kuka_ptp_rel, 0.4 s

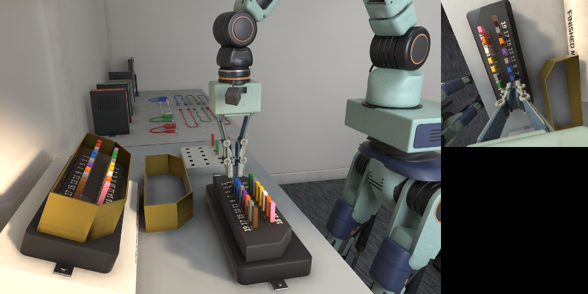R joints -19 34 -4 104 4 43 -76, 502 136 120, 0 1 -100, 100 -1 0, 7. Torso joints 427. Base. Camera 675 810 394, -20 -93 -31, -98 21 -1

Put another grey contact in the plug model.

PTP_REL {A1 0.28, A2 1.74, A3 0.28, A4 0.15, A5 0.06, A6 -1.78, A7 -0.14}
GRIP(19.9)
